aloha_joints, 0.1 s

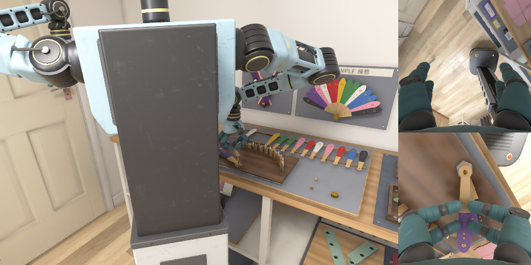R joints 44 73 -82 129 56 -71 -34, 308 -253 848, 0 0 -100, -9 100 0, 6, tips 19 -11 110, 19 11 109, -19 13 109, -19 -14 109. L joints 147 77 -125 123 -69 101 -45, 362 306 1165, 0 0 -100, 0 -100 0, 112, tips 19 66 131, 19 -66 131, -19 -66 131, -19 66 131. Torso joints 769. Base. Camera -574 8 1322, 91 -13 -40, -16 -99 -5
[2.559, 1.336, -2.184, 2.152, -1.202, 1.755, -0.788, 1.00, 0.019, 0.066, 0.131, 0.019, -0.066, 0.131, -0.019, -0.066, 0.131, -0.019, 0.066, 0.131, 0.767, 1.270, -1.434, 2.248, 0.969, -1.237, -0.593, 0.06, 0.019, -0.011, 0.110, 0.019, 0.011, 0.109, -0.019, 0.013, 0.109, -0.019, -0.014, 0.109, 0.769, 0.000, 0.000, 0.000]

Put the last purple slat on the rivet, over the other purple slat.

[2.559, 1.335, -2.184, 2.152, -1.202, 1.755, -0.788, 1.00, 0.019, 0.066, 0.131, 0.019, -0.066, 0.131, -0.019, -0.066, 0.131, -0.019, 0.066, 0.131, 0.741, 1.234, -1.453, 2.197, 0.934, -1.214, -0.591, 0.00, 0.019, -0.008, 0.108, 0.019, 0.007, 0.106, -0.019, 0.008, 0.106, -0.019, -0.010, 0.106, 0.769, 0.000, 0.000, 0.000]
